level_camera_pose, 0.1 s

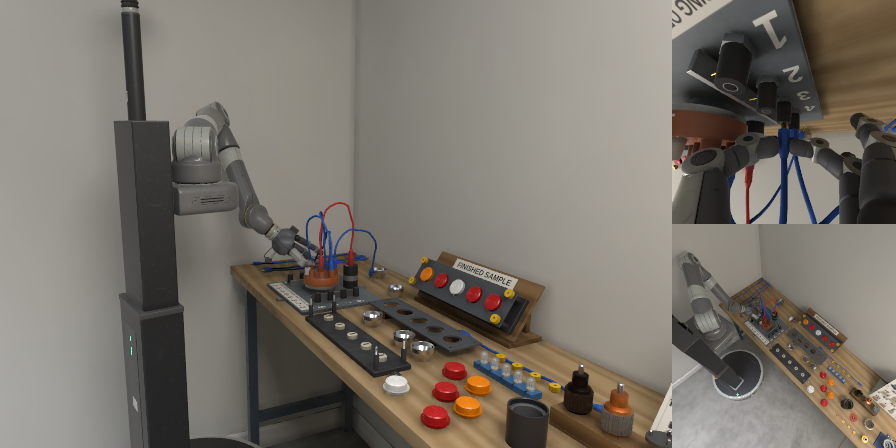R -78 496 1841, 77 64 5, -3 -4 100, 8, tips 0 -17 157, 30 95 176, 0 15 159, -30 94 177. Base. Camera 558, 0 18 98, 100 -1 0
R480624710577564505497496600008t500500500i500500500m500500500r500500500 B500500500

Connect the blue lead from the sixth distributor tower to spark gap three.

R482625710577564505497496600000t500518489m500471481
